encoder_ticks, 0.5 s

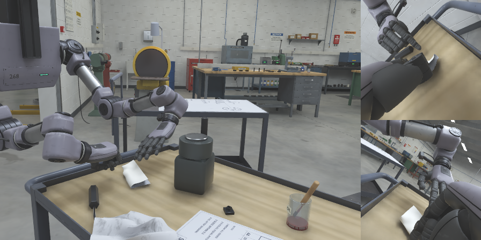R joints 36 -5 75 61 -93 -64, 583 -23 879, 0 49 -87, 13 87 48, 0, tips 21 45 80, 20 47 124, 5 43 75, -11 40 66, -27 38 60. L joints 44 1 68 45 -99 -83, 632 154 872, 18 -11 -98, 4 99 -10, 42, tips 56 -92 68, 30 -143 97, 5 -153 102, -20 -145 97, -44 -122 85. Torso joints 409. Base. Camera 1282 -643 1267, -56 80 -23, 81 58 3
2454,1992,2901,2743,991,1316,0,21,45,80,20,47,124,5,43,75,-11,40,66,-27,38,60,2552,2062,2820,2560,916,1102,42,56,-92,68,30,-143,97,5,-153,102,-20,-145,97,-44,-122,85,409,0,0,2048

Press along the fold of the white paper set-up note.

2492,2025,2829,2740,1100,1261,0,21,45,80,21,48,125,5,43,75,-11,40,66,-27,38,59,2601,2014,2731,2498,988,1153,41,56,-91,68,30,-143,97,5,-153,102,-20,-145,97,-45,-122,85,409,0,0,2048
